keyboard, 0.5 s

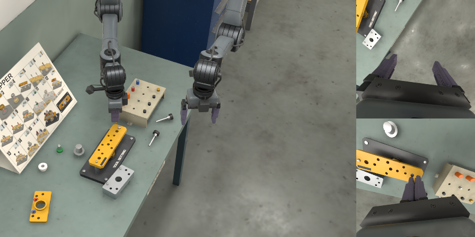R -125 1323 1273, 1 100 0, -13 0 99, 6. L 168 1168 1139, 0 100 0, 99 0 15, 94. Base. Camera 1461, 6 72 70, 100 -8 0

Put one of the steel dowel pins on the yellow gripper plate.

R> a42 f11 s91 e11 x6
